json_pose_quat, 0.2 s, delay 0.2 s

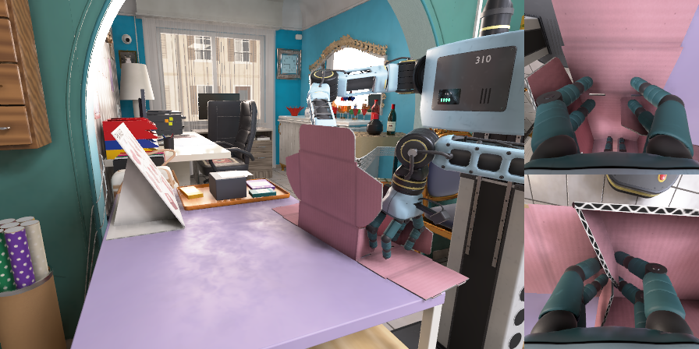R 447 -113 817, 0 0 -100, -20 98 0, 0, tips 18 -4 131, 19 11 131, -19 4 130, -19 -11 130. L 406 94 830, 0 -19 -98, 99 13 -3, 49, tips 19 33 131, 19 -33 131, -19 -32 131, -19 33 131. Base. Camera 880 558 1130, -34 -91 -23, -94 35 -1
{"right": {"position": [0.447, -0.113, 0.817], "rotation": [0.002, 0.099, -0.995, 0.000], "gripper": 0.000, "thumb": [0.018, -0.004, 0.131], "index": [0.019, 0.011, 0.131], "middle": [-0.019, 0.004, 0.130], "ring": [-0.019, -0.011, 0.130]}, "left": {"position": [0.406, 0.094, 0.830], "rotation": [0.061, 0.656, 0.749, -0.072], "gripper": 0.049, "thumb": [0.019, 0.033, 0.131], "index": [0.019, -0.033, 0.131], "middle": [-0.019, -0.032, 0.131], "ring": [-0.019, 0.033, 0.131]}, "base": [0.000, 0.000, 0.000]}

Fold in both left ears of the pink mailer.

{"right": {"position": [0.449, -0.115, 0.807], "rotation": [0.000, 0.098, -0.995, 0.001], "thumb": [0.018, 0.003, 0.128], "index": [0.019, -0.002, 0.126], "middle": [-0.019, -0.004, 0.126], "ring": [-0.019, -0.002, 0.127]}, "left": {"position": [0.406, 0.137, 0.834], "rotation": [0.088, 0.655, 0.748, -0.064], "gripper": 0.050, "middle": [-0.019, -0.033, 0.131], "ring": [-0.019, 0.031, 0.131]}}
